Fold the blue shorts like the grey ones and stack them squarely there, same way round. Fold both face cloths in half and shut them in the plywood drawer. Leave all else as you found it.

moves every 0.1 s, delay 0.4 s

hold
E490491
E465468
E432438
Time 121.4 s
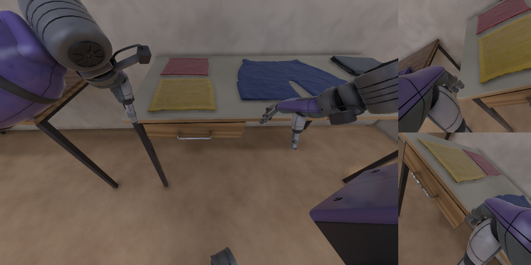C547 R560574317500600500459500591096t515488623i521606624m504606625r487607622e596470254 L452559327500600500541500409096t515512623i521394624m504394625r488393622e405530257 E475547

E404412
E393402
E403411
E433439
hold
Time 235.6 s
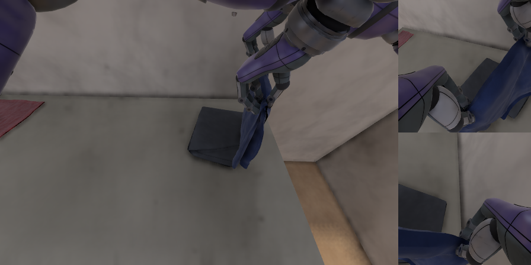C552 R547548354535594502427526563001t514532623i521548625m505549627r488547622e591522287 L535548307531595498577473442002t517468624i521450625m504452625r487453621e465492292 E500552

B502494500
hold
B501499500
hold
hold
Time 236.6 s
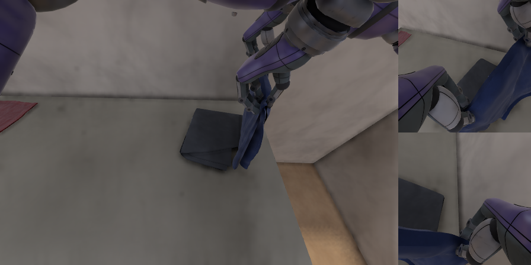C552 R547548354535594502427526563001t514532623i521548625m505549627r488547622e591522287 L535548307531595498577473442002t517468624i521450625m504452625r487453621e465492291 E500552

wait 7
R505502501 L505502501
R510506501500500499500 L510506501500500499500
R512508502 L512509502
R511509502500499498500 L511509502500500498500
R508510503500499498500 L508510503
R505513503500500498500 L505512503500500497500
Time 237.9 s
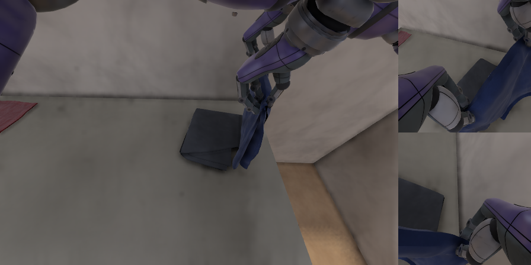C552 R547548355535594502427526563001t514532623i521548625m505549627r488547622e592522287 L535548307531595498577473443002t517468624i521450625m504452625r487453621e466493292 E500552

R500514503499500498500 L500513503
R495513503499500498500 L495513502499500498500
R491512503500500498500 L491513502499500498500
R489511502500500498500 L489511502
R487510502 L488511502500500498500
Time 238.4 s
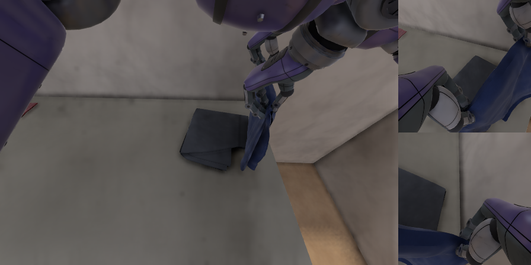C552 R552553356538593502427529563001t514532623i521548625m505549627r488547622e594525286 L540553308534594498576471442002t517468624i521450625m504452625r487453621e469496293 E500552

R487510503500500499500 L487510502
R487511503500500499500 L487511503
R487512502500500498500 L487512503499500499500
R487512502 L487513502499500498500e486504503
R487513503 L487512502
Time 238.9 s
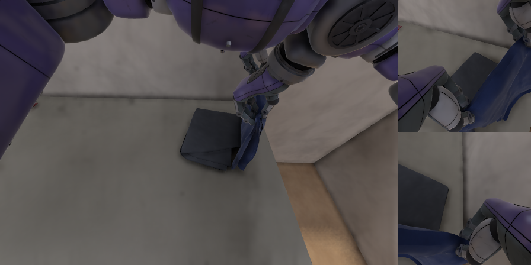C552 R548560357541591501428531562001t514532623i521548625m505549627r488547622e590527288 L536560309537593497575468443002t517468624i521450625m504452625r487453621e464500295 E500552

R487513503500500499500 L487512503
R487513503 L487513503500500499500
R487512504500500499500 L486513503
R486513503 L485513503499500499500
R486513503500500499500 L486513503499500499500
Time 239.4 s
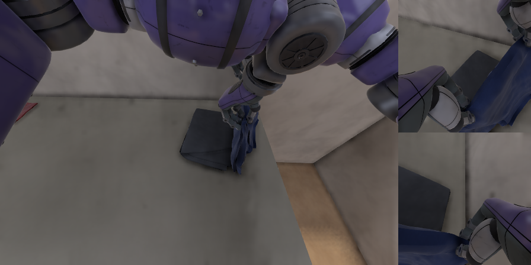C552 R542566358543590501429533562001t514532623i521548625m505549627r488547622e586530290 L530566311539592496575466443002t517468624i521450625m504452625r487453621e457502297 E500552

R486513503 L486513503
R486513503500500499500 L486513503500500499500
R486514503499500498500e487501505 L486513503500500498500
R486514503 L487513502
R486513503500500499500 L486513503
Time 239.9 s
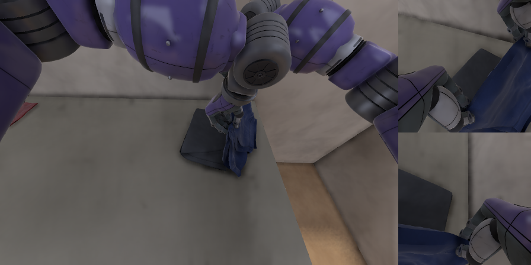C552 R534573360544590500430534562001t514532623i521548625m505549627r488547622e580533293 L523573313541591495574464443002t517468624i521450625m504452625r487453621e449506299 E500552

R486513503500499499500 L486513503500500499500e486504499
R486513503 L486514503499500498500
R486513503500500498500 L486513503
R487513504 L486513503
R487513503500500499500 L487513503500500499500
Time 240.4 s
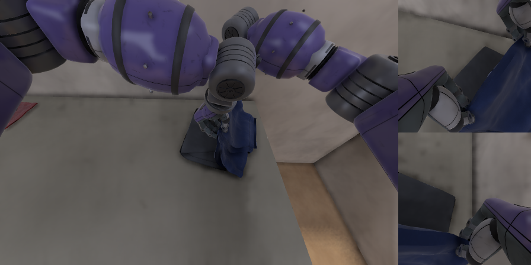C552 R527580362546589500430537562001t514532623i521548625m505549627r488547622e574534296 L516580314542591496573463443002t517468624i521450625m504452625r487453621e442510299 E500552

R487513503500500499500 L487513502
R487512503 L487512502500499498500
R487512503500500499500 L488512503
R488512503500500499500 L488512503499500499500
R488512503500500499500 L487512502499500499500
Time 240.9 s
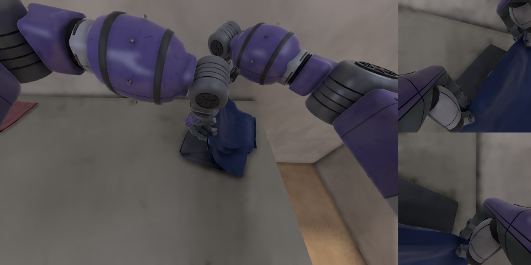C552 R520586363548588499431538561001t514532623i521548625m505549627r488547622e566537298 L509587316544589495572461443002t517468624i521450625m504452625r487453621e434514299 E500552

R488511503500500499500 L488511502
R488511502 L488511502500500499500e490505497
R489511502500500499500 L489511503500500499500e491503497
R489511502500500498500 L489511503
R489510503 L489511502500500499500
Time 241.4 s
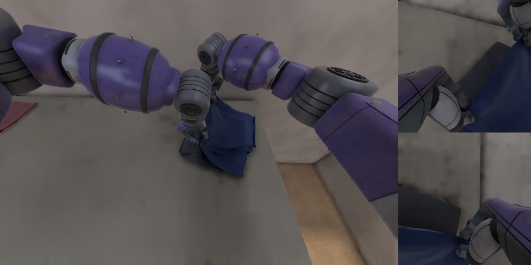C552 R514593365550587499432540561001t514532623i521548625m505549627r488547622e558540299 L502593318546588494572459444002t517468624i521450625m504452625r487453621e428518297 E500552

R489511503 L488511502500500498500
R489510503500500499500 L489510502
R489510502 L489510502
R489511502500500499500 L490511502499500499500
R490510502 L490510503
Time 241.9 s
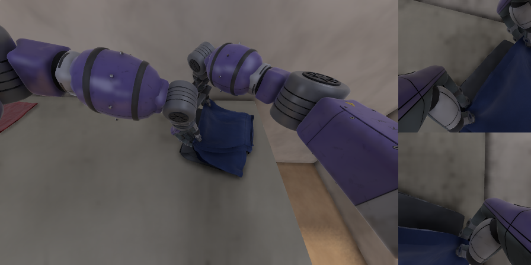C552 R508599366552585499433542561001t514532623i521548625m505549627r488547622e550542299 L497599319548588494571458444002t517468624i521450625m504452625r487453621e423521296 E500552

R494506502500499499500 L494506502
R498502501
R500500500500500500500
hold
hold
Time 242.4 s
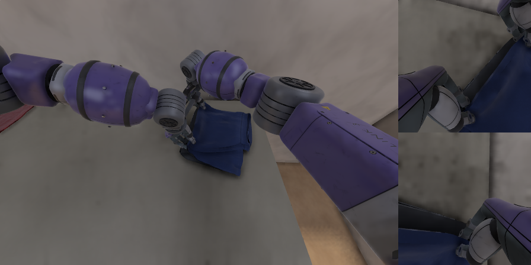C552 R503604368553585498434543561001t514532623i521548625m505549627r488547622e541544299 L491605320550587494570456444002t517468624i521450625m504452625r487453621e417525294 E500552

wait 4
R497500501 L496500500500501499500
R495501501500501499500 L493501501
R492502501 L490502501500501499500
R492502500499501499500 L491503501
R493502500499501499500 L491502501500501499500
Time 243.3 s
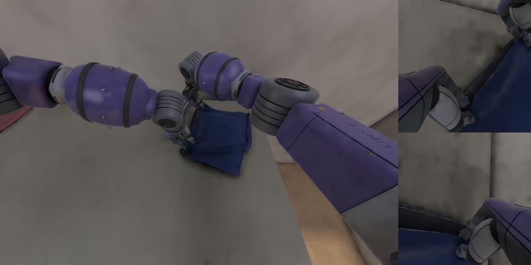C552 R502605368553584499433543561001t514532623i521548625m505549627r488547622e540544299 L491605320550587494570456444002t517468624i521450625m504452625r487453621e417525294 E500552

R494502501500501499500 L492502501e493498496
R496501501
hold
hold
hold
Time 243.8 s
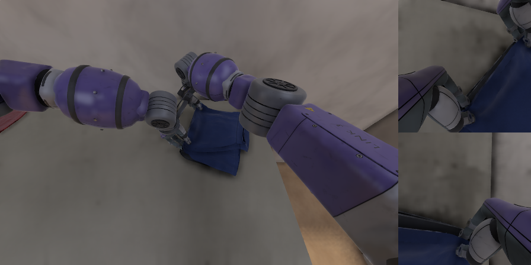C552 R499606368555584497435545562001t514532623i521548625m505549627r488547622e533544298 L487606321551586493568455443002t517468624i521450625m504452625r487453621e413526292 E500552

R499500500t506539481 L499500500t504460480
Rt504529488i498486493m500494495r499507501 Lt502470487i498516492m500504496r500494502
R499500500500500501500t502505498i500511502m499511499r499517501 Lt499494497i500491501m499486500r499485502
Rt501486501i500528502m500524499r499527502 L499499500500500501500t498514501i500477501m500474501r499474502
R500499500t501480501i499525500m500528500r500524499 Lt498519501i499474499m500477500r500475500
R499499500500500501500t500479502i499521498m501520499r501514498 Lt498522501i499476497m501483499r501485498
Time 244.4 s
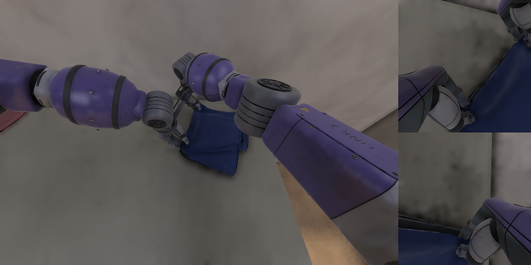C552 R498606368555583497436545562001t514532623i521548625m505549627r488547622e531544297 L486606321551586493568454443002t517468624i521450625m504452625r487453621e412525291 E500552

Rt500491500i500508498m500508499r501506498 Lt500509500i500490498m500492499r501493498
R499500500t500498500 L500499500500500501500t500502500i500498500
R499499500500500501500t500501500i500499500 L499499500t500498500i500502501
Rt500501500r500501500 Li500502501
L499499500500500501500
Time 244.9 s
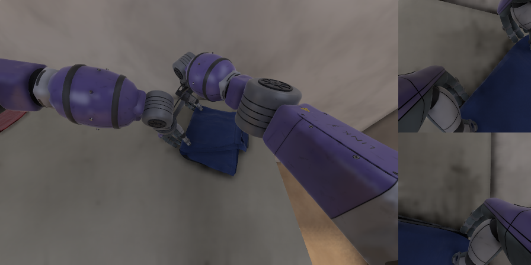C552 R498605368554584497435544562046t515517624i521576626m504578626r487576622e532544297 L485606321550586493569455443044t515483624i521423625m504425625r487424623e412525291 E500552

hold
R500499501500500501500
R499499501 L499500501501500501500
R494499502501501502500 L495499503501501502500
R489500504501501504500 L491499504501501504500
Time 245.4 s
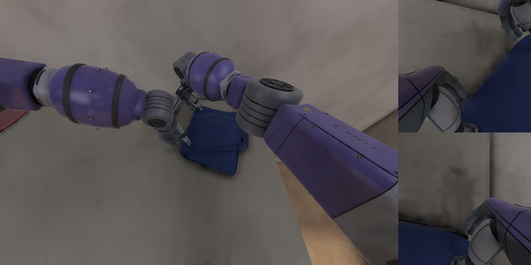C552 R498605368553585497434543562049t515515624i521578625m504579625r487579621e532544298 L485606321549587493569456443048t515485624i521422625m504422625r487421622e412524291 E500552

R486499504501500505500 L488499505501500505500
R485498504501500505500 L487498505501500505500
R485497504502501506500 L486497504501501506500
R485497503502501506500 L485497503502501506500
R486496502502501507500 L484496502502501507500e498492498
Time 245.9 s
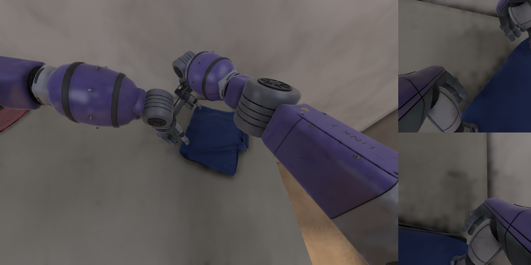C552 R495605369550587498434540563049t515515624i521578625m504579625r487579621e530543297 L483605322546588493570459442048t515485624i521422625m504422625r487421622e412524291 E500552

R488495501502501508500 L484494501502501508500e498490498
R494493499502503508500 L485492499502503508500e499490498
R497491497503505507500e529499507 L486490498502505507500
R499488493503506506500e532495508 L486488496502506507500
R498485490502506506500e531493505 L488486493502506506500
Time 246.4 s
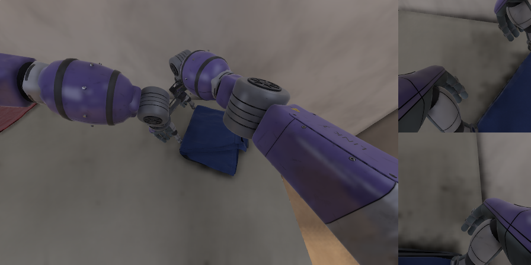C552 R487604371541591500430531565049t515515624i521578625m504579625r487579621e526542296 L475604324537593496573468440048t515485624i521422625m504422625r487421622e411521290 E500552

R499486487501505506500e527496504 L490486491502505505500
R500485487501505505500 L492484491502505505500
R500485488501505504500 L492484491502504505500
R499486488501504504500 L493486490501504504500
R499486488501503504500 L494487491501504503500
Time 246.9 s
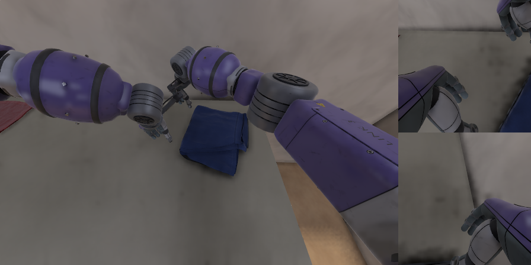C552 R484599369529596501433520571049t515515624i521578625m504579625r487579621e539542299 L467599323524597497571480433048t515485624i521422625m504422625r487421622e408516288 E500552

R500486488501503503500 L495487491501503503500
R500487489501503502500 L495487492501503503500
R500488489500503503500 L495488492501503503500
R500489490500503503500 L495488492501503503500
R500490491501502502500 L496489492500502502500e497491494
